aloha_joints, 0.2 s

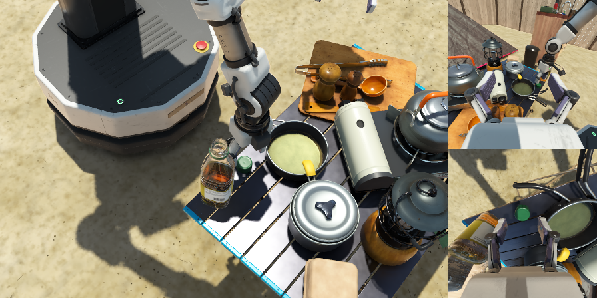R joints 98 -16 70 5 -28 25, 603 -105 472, 0 0 -100, 22 98 0, 60. L joints 110 22 111 106 -80 1, 570 186 692, 59 -80 -7, -80 -60 10, 96. Torso joints 421. Camera 923 -522 1395, -34 36 -87, 69 72 4
[1.914, 0.390, 1.938, 1.852, -1.391, 0.011, 1.00, 1.715, -0.283, 1.221, 0.080, -0.491, 0.433, 0.62, 0.421]

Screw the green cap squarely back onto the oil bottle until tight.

[1.914, 0.391, 1.938, 1.852, -1.391, 0.011, 1.00, 1.717, -0.284, 1.226, 0.080, -0.484, 0.429, 0.62, 0.421]
